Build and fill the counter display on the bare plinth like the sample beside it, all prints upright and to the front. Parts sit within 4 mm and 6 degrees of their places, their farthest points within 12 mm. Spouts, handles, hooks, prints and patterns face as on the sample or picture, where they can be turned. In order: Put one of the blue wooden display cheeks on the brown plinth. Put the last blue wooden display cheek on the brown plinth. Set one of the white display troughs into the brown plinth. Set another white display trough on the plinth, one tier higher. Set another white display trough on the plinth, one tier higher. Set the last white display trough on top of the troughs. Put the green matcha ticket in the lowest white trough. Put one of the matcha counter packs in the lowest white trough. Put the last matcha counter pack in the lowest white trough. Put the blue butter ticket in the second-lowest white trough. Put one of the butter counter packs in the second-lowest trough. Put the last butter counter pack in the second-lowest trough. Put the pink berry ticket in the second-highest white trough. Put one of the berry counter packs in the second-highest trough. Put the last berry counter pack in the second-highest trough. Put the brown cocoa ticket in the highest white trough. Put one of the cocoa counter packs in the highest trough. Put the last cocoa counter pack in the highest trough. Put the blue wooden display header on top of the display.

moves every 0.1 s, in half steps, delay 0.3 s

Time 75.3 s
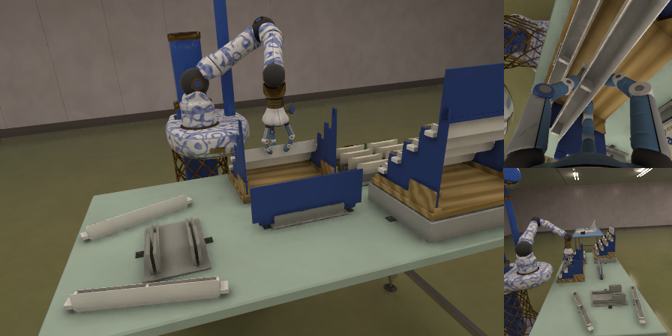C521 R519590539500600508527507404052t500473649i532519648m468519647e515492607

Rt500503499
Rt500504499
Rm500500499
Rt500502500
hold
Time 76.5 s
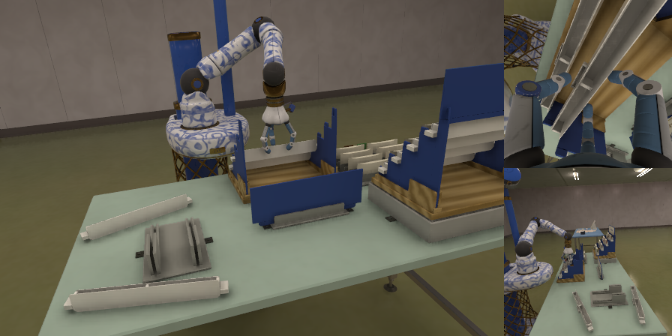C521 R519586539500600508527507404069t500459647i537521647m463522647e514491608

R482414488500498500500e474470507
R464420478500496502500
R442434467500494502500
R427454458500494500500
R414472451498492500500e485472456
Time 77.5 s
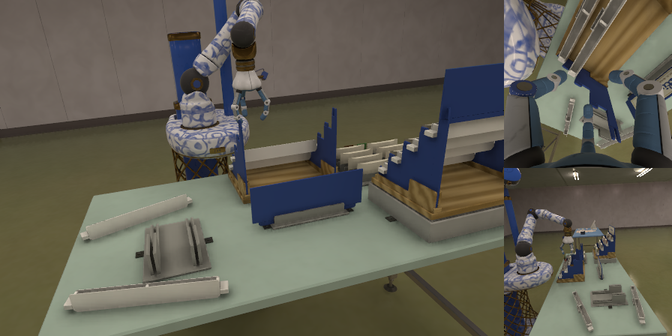C521 R492557522500600506535505406072t500456647i538522647m462522646e501473597

R405500445498492502500e472486429
R405502445498492502500e471488426
R405502445496492501500e467492425
R405502445496492499500e465498425
R405500445496490501500e463502425
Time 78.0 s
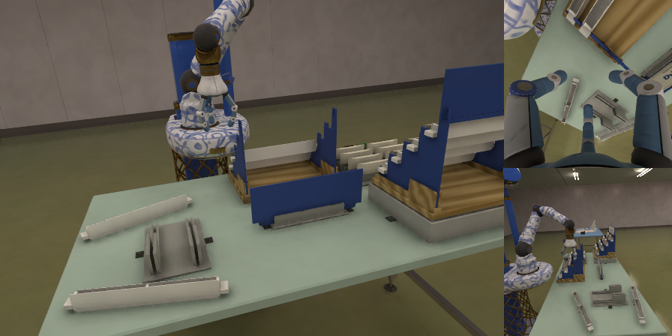C521 R466558507500600504543504410072t500456647i538522647m462522646e493468576

R406500443498490502500e461506424
R407500445498492502500e457512425
R405502445496492501500e454516427
R407502445496492499500e452520428
R409508446496492499500e450524428
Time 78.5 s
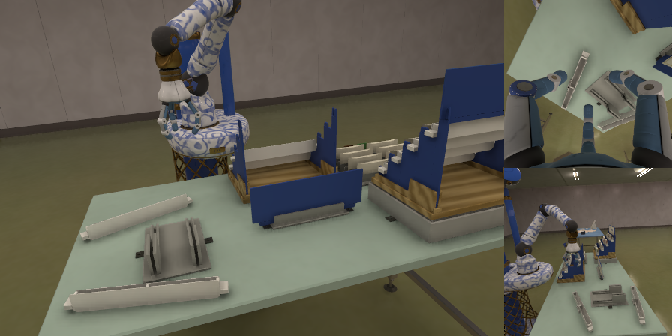C521 R440558492500600503550503413072t500456647i538522647m462522646e482469555

R411518448496492501500e450530430
R426540455496494501500
R442562465498494502500
R464578478
R486586491e492538463
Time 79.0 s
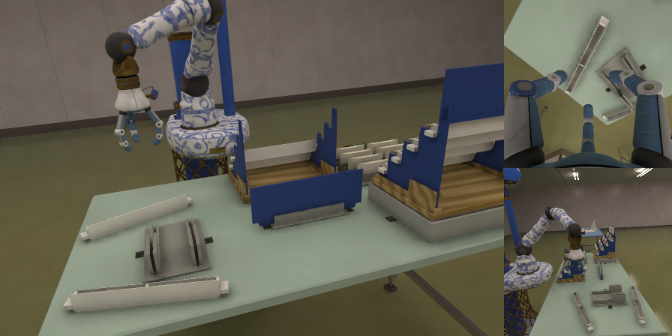C521 R416563478500600501556500417072t500456647i538522647m462522646e468477535

R497590497498500500500e498538469
R500588500e498538471
R502586500e498536473
R502580500e497536475
R500562502
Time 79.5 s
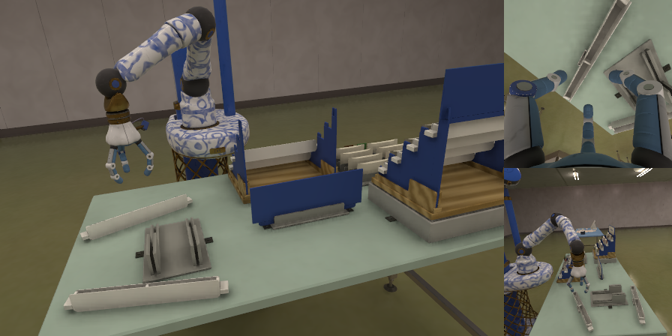C521 R410586475500600500558500418072t500456647i538522647m462522646e464488524

R502542502
R502520500
R500506500
hold
hold
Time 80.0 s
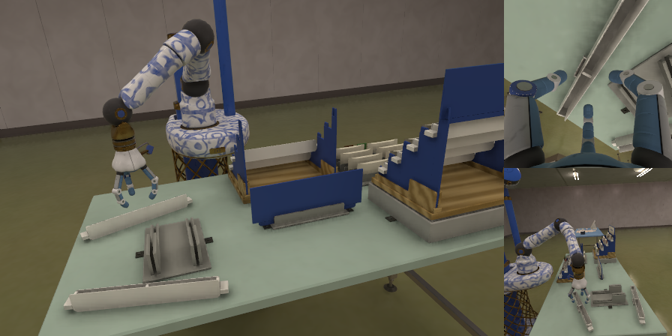C521 R411601475500600500558500418072t500456647i538522647m462522646e463495519

hold
hold
R502512500
R502526498
R500538498498500500500
R500544500
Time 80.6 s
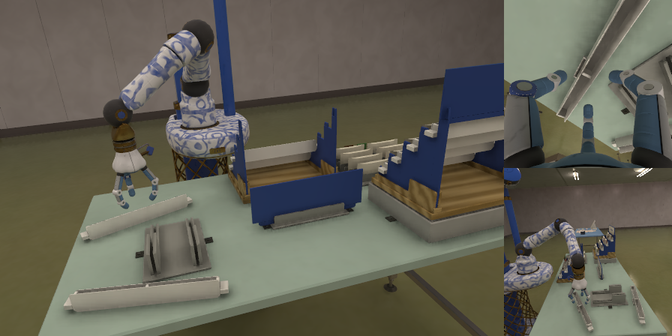C521 R411602475500600500558500418072t500456647i538522647m462522646e463495519

R499538504
R497528505e500518492
R497514505
hold
hold
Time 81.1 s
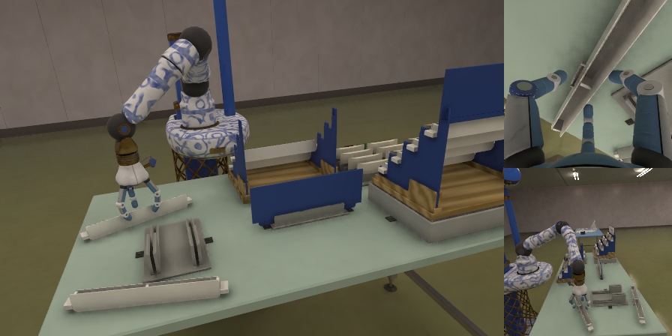C521 R411612475500600499558499418072t500456647i538522647m462522646e462500516

hold
R500500500t500511500i492495500m508495500
Rt500507503i491495500
Rt500509502i491495500m508495500
Rt500510501i493496500m507496500
Rt500513499m505497500
Rt500514499
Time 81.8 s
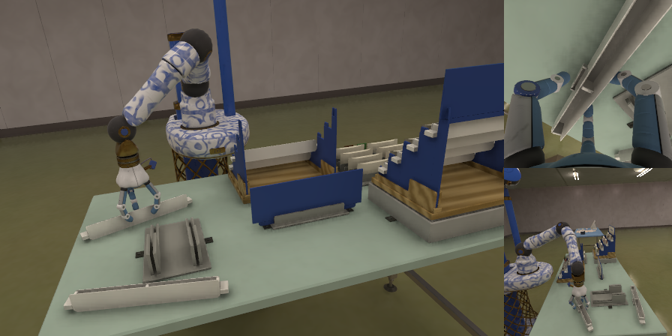C521 R411612475500600499558499418058t500463648i532518647m468519646e462501516

Rt500514498
Rt500514498
Rt500514497i499497499m502497500
Rt500514497i499494499m502493500
Rt500515495i498490498m503489499
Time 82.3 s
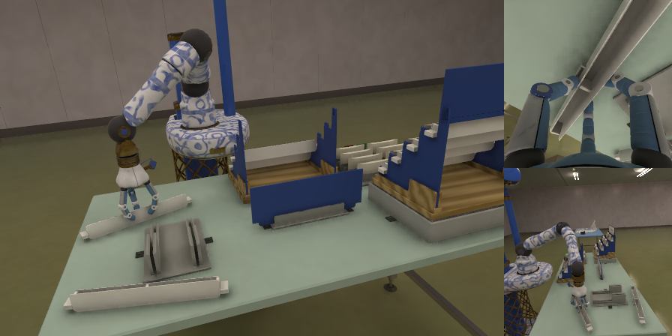C521 R410612475500600499558499418041t500478649i526517647m473517647e462501516

Ri498487498m503486498
R500498500i496486497m505485497
R500486500
R500468500
R500444500
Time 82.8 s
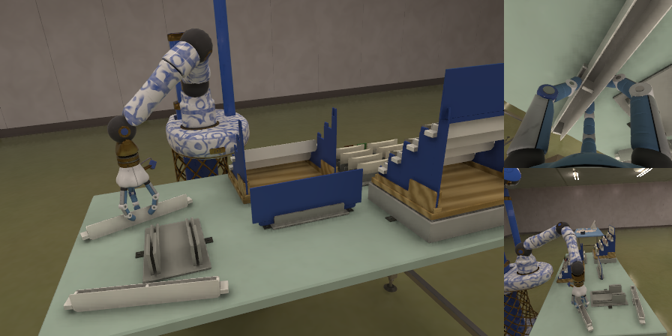C521 R411612475500600499558499418040t500480650i527518647m474518648e462500516

R500426500
R500416500e513460525
R500416500e513464525
R500414500e508462528
R500414500e504464529
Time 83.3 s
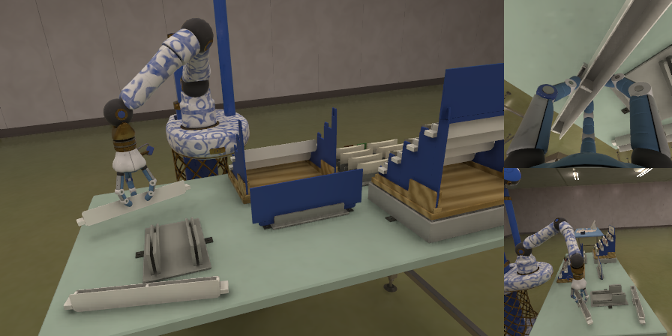C521 R411596475500600499558499418040t500479650i526516647m474517648e464491521

R500412498e504464529
R502412498e504466529
R511414504e507466534
R526416512502502500500e514464540
R545424520502504500500e526464549
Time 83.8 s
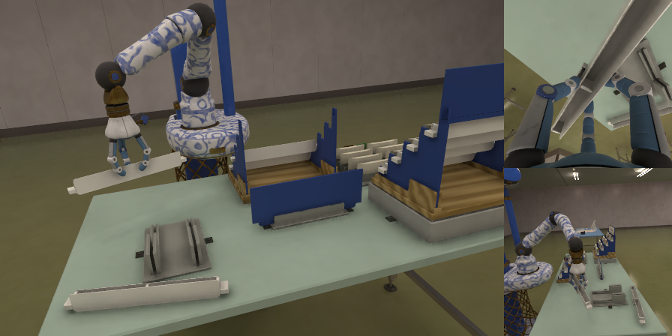C521 R411572475500600499558499418040t500479650i526516647m474516648e465481530

R562436528502504500500e535466557
R578456537502506500500e544470563
R587474541504508501500e547474565
R595486543504508501500e547480565
R597492543502508498500e547486567
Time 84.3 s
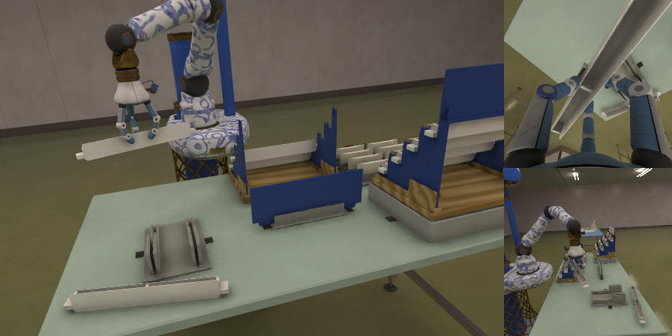C521 R424553482499600499555500416040t500479650i526516647m474516648e473471545

R597496545502510498500
R597496545504510501500
R597494545504508501500e541498566
R597494543504508501500e539504564
R597496543504508501500e536508561
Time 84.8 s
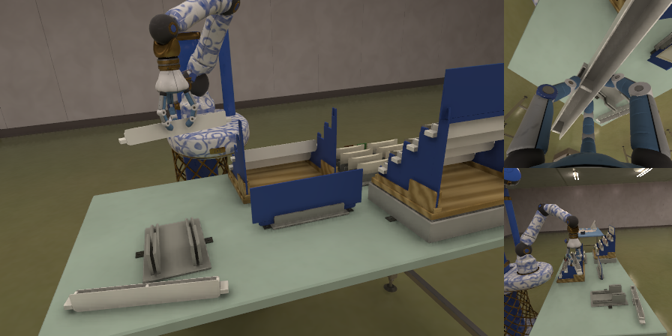C521 R451551494499600501547502412040t500479650i526516647m474516648e485467564

R597496543502508498500e534510561
R595494545502510498500e532512560
R597494545502510500500e531516558
R597494543502508500500e527518553
R597496543504508499500e524520548
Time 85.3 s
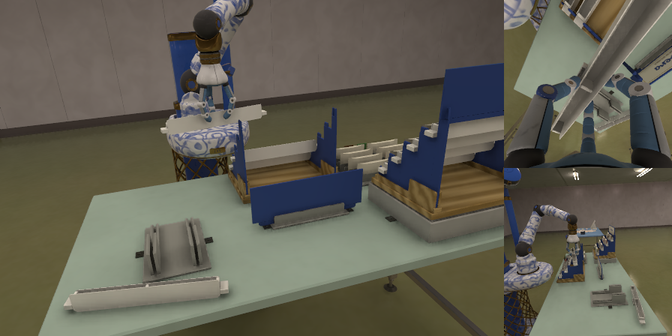C521 R477549507498600503540504408040t500479650i526516647m474516648e496469582

R595496543504508499500e523520546
R595496543502508498500e521522543
R593504543502510500500
R590516540502508500500
R575540532502506498500
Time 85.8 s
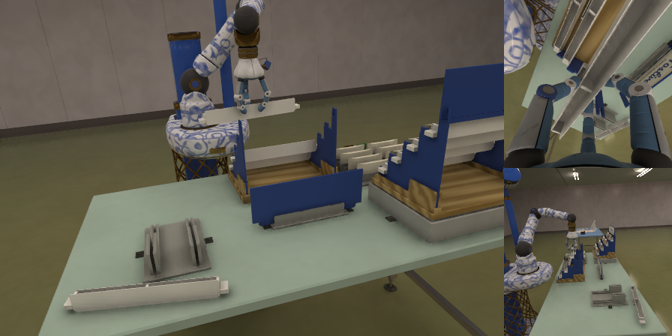C521 R504548519498600505532506406040t500479650i526516647m474516648e503475597

R556562524502506498500e528534512
R532576513e530536504
R513578505e525530497
R502562500e515520495
R500540500e509514496
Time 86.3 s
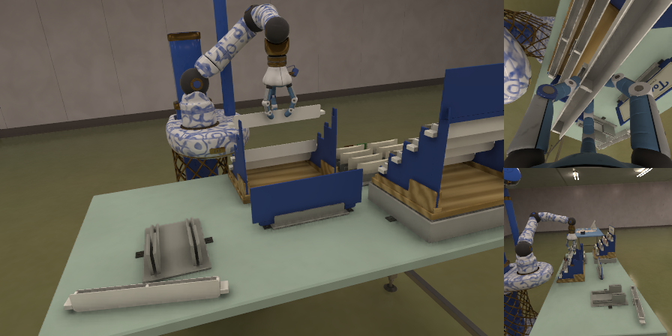C521 R522561528497600507526507404040t500479650i526516647m474516648e510484602

R500520500
hold
hold
hold
R500502492498500500500
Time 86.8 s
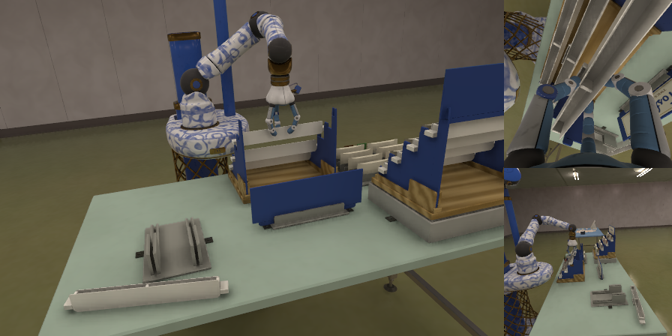C521 R522571528498600507527507404040t500479650i526516647m474516648e513487601

R501508486496500501500
R502514490496500501500
R501516496
R498518500
R500520500
R500518500
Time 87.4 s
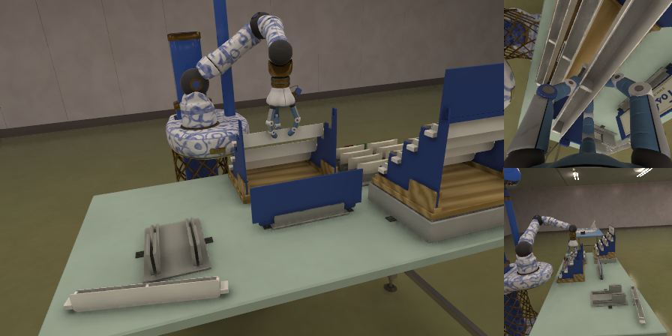C521 R523573526498600505527505404040t500479650i526516647m474516648e514489600

R500512500
hold
R500500500
hold
hold
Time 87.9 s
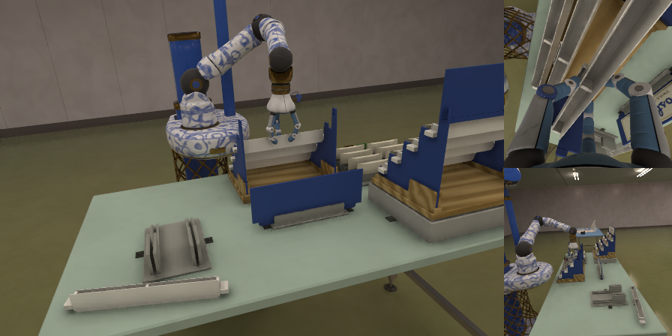C521 R523577526498600505527505404040t500479650i526516647m474516648e515490600

Rt500492498i509505500m491505500
Rt500493498
Rt500493498i510506501m490506501
Rt500490499i510506500m490506500
Rt500497499i506503500m494503499
Rt500501499i503501499m497501499
Rt500505499
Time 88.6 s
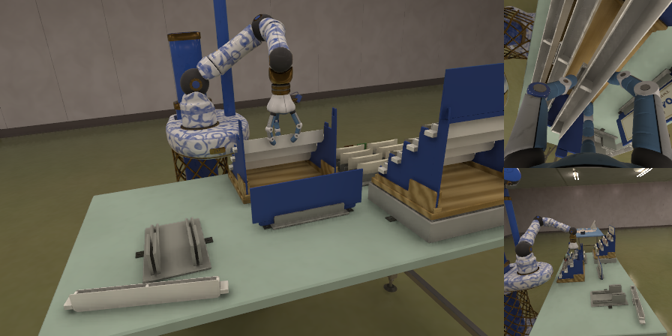C521 R523577526498600505527505404060t500470648i536522647m464522648e515490600

hold
Rt500503499
hold
hold
R500486500t500485500i497498500m503498499
R500470500t500483500i499499500m501499499e494492507
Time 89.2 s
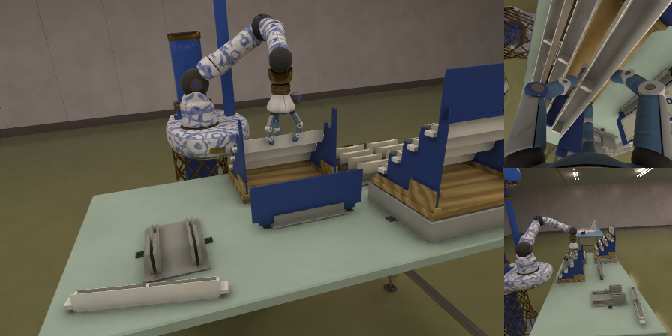C521 R523577526498600505527505404063t500473647i539523646m461523647e515490600

R498454500e492486509
R498446500e486480507
R500450500e487482505
R500464500
R500482500
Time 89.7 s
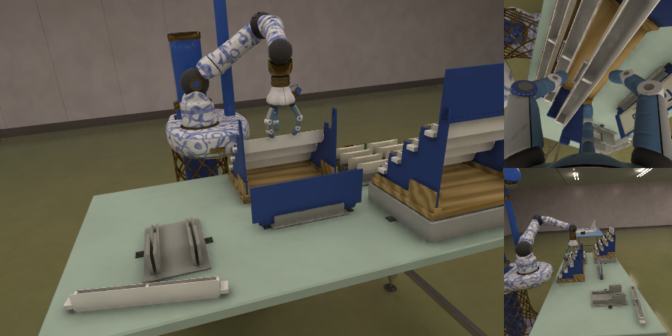C521 R523568526498600504527505404071t500457646i538522646m462522646e512487601

hold
hold
hold
B496500500
B484500500
R500498502 B468500499
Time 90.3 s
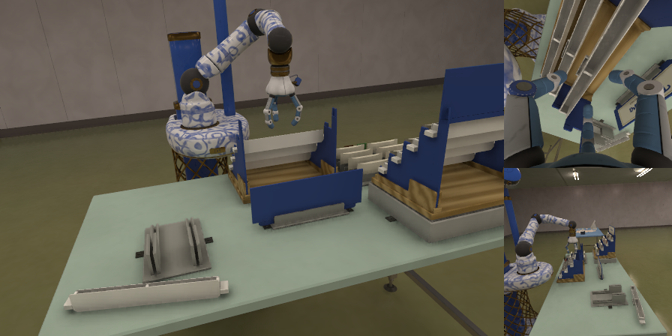C521 R523563526498600504527505404072t500456646i538522646m462522646e511485602

B456500499
B450500499
B451501500
B458501500
B471500500
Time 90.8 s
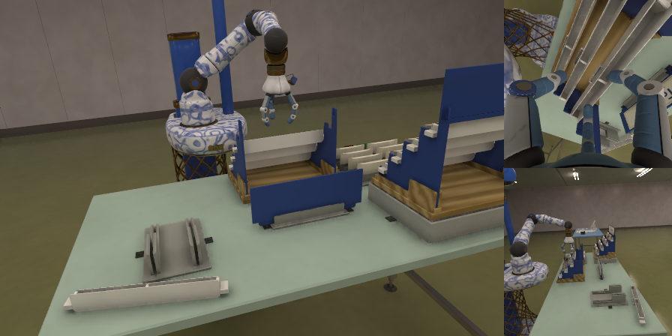C521 R519563540498600505526505404072t500456646i538522646m462522646e506485619

B486499499
B498497499
B502493500
B502487501
B501480500
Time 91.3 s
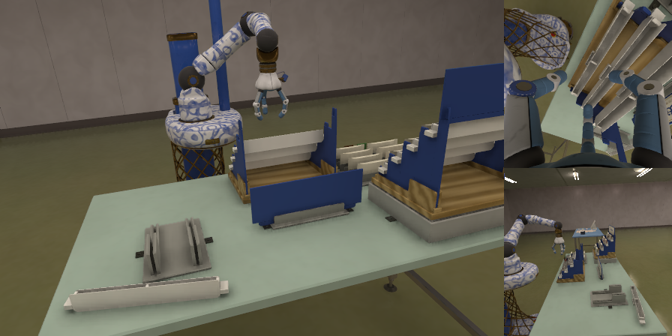C521 R514563556498600504526505404072t500456646i538522646m462522646e503485631

B501474500
B501469500
B502465500
B502460500
B503455500
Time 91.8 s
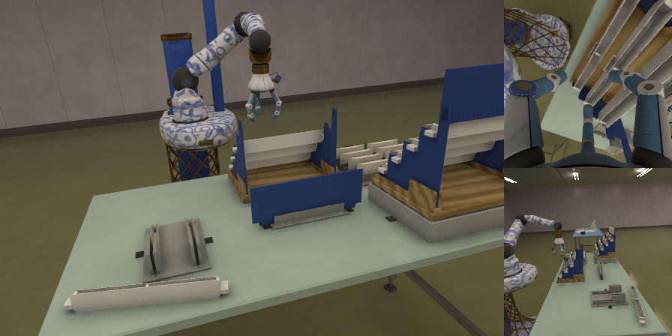C521 R505563552498600504526505404072t500456646i538522646m462522646e492485628

B503450500
B503446500
B503443500
B503440500
B503437500
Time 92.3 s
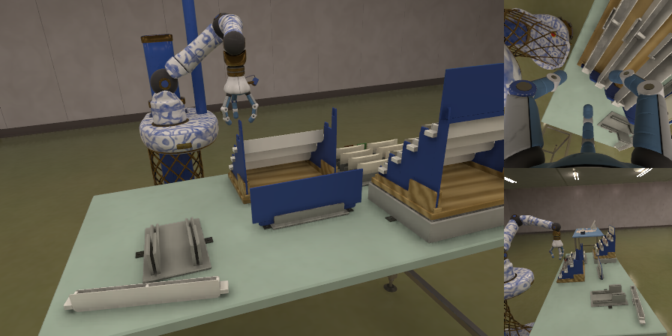C521 R482563544498600505526505404072t500456646i538522646m462522646e467485619

B504435500
B504433500
B504432500
B504432500
B504432500
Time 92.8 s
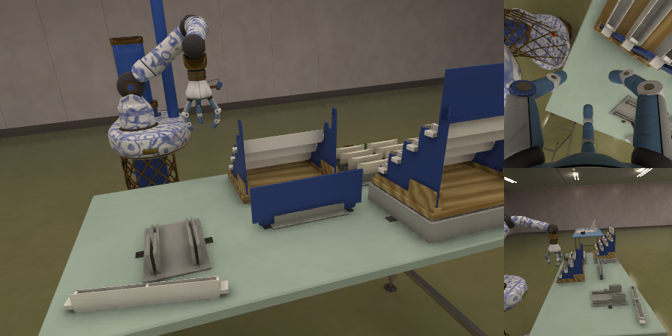C521 R452563535498600504526505404072t500456646i538522646m462522646e441485611

B504433500
B504433500
B503434500
B503436500
B504438500
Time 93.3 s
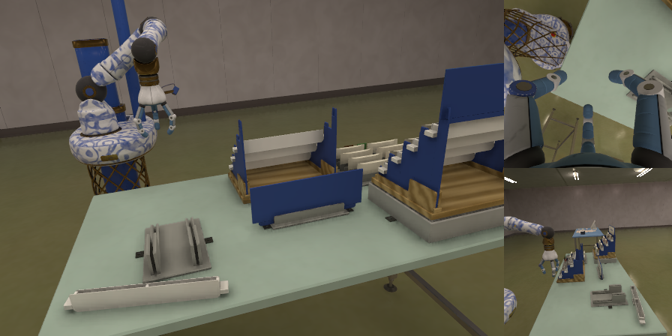C521 R413563522498600505526505404072t500456646i538522646m462522646e398485597

B504441500
B503445500
B502449500
B503453500
B503457500
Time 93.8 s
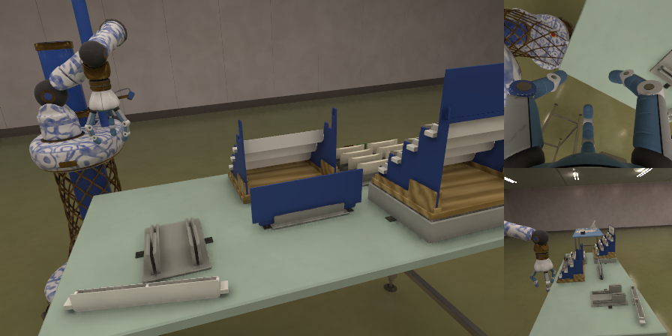C521 R381563511498600505526505404072t500456646i538522646m462522646e367485586

B502462500
B501467500
B501472500
B502477500
B501483500
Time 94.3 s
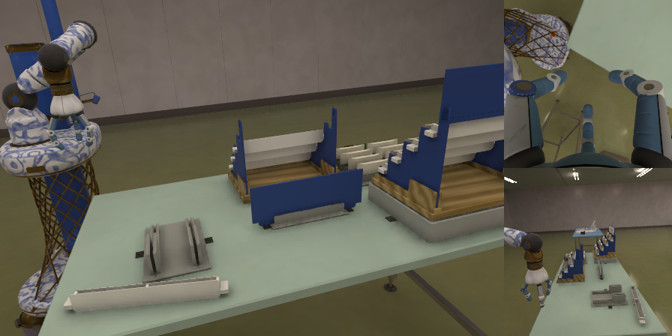C521 R358563503498600505526505404072t500456646i538522646m462522646e345485579

B501490500
B500496500
B502499500
B505500500
B510500500
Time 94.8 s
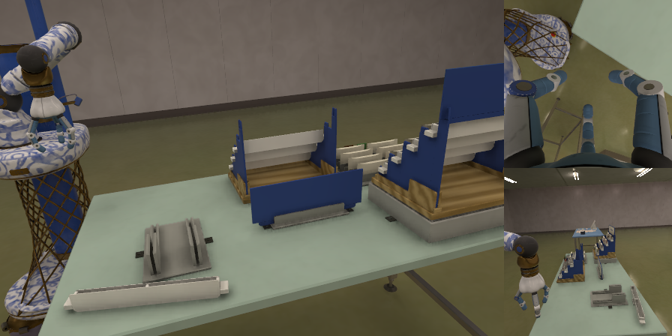C521 R349563500498600504526505404072t500456646i538522646m462522646e337485576

B515500500
B519500500
B523499500
B527499500
B530499500
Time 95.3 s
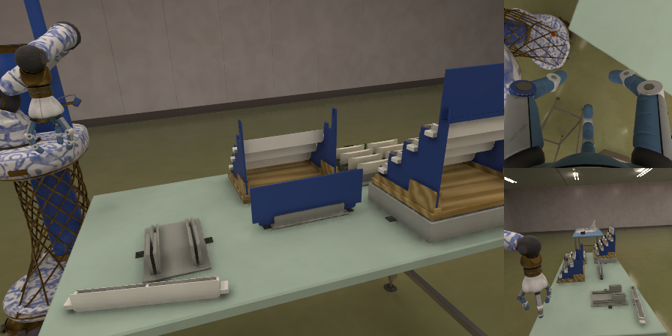C521 R350563496498600504526505404072t500456646i538522646m462522646e339485570

B534499500
B537499500
B540500500
B542500500
B544499500
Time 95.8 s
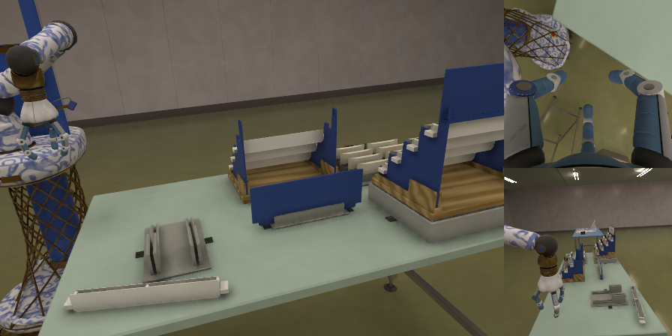C521 R354563480498600504526505404072t500456646i538522646m462522646e343485554

B546499500
B548499500
B549499501
B549499501
B549499500
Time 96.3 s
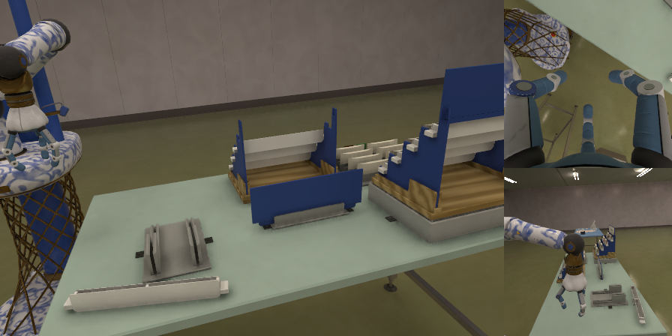C521 R360563456498600504526505404072t500456646i538522646m462522646e349485530

B549499500
B549499500
B548499500
B546499500
B543499500
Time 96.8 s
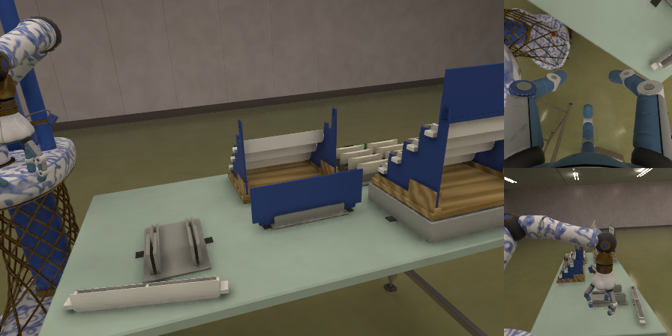C521 R366563430498600505526505404072t500456646i538522646m462522646e356485503

B541499500
B539499500
B536499500
B533499500
B529499500
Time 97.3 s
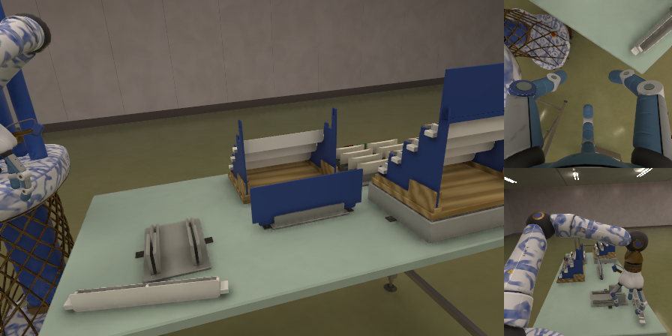C521 R372563406498600505526505404072t500456646i538522646m462522646e361485480

B526500500
B522500500
B517500500
B513499500
B508500500
